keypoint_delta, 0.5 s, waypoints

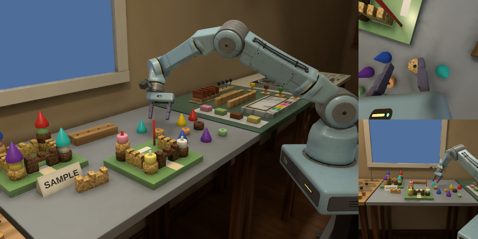R -98 349 1056, -10 82 -56, -98 1 19, 55. Camera 439, 0 33 95, 100 -1 0

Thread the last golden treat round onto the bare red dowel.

R490510508517509522515509506
